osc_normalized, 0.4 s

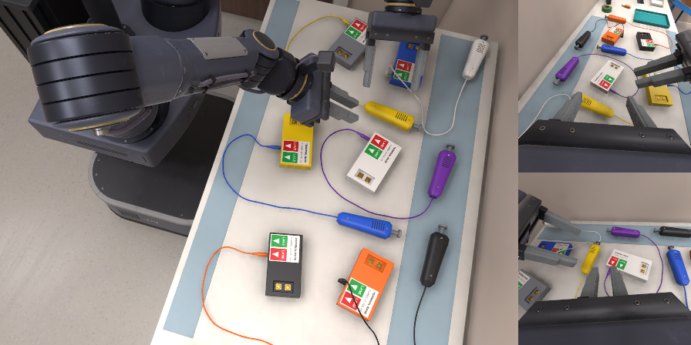R 492 -82 896, 79 15 -59, 19 -98 0, 20. L 553 -7 899, 14 -77 -62, -98 -18 0, 77. Base. Camera 438 -512 1626, -9 34 -94, 96 27 1

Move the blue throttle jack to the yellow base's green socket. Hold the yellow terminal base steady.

[-0.008, -0.001, 0.005, 0.000, 0.000, 0.000, 0.64, -0.008, -0.001, 0.005, -0.002, 0.003, 0.000, -0.41, -0.371, -0.190, 0.000]
